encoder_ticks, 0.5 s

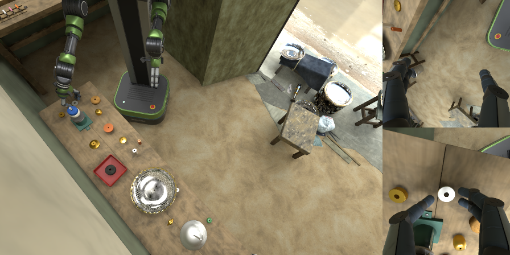R joints -2 0 75 -23 -40 -144, 507 -234 31, 0 0 -100, -93 36 0, 45, tips 0 -32 145, 12 30 146, -12 31 146. L joints 6 -26 120 0 -109 0, 329 246 158, 43 4 -90, -90 -9 -43, 126, tips 0 75 145, 12 -74 147, -12 -74 147. Torso joints 813. Base. Camera 1081 471 1226, -41 2 -91, -14 99 9
2026,2051,2897,1782,1598,415,45,0,-32,145,12,30,146,-12,31,146,2115,1757,3415,2048,810,2045,126,0,75,145,12,-74,147,-12,-74,147,813,0,0,2048

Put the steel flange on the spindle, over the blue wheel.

2025,2063,2852,1766,1627,436,41,0,-28,145,12,26,146,-12,28,146,2115,1757,3414,2048,810,2045,126,0,75,145,12,-74,147,-12,-74,147,813,0,0,2048
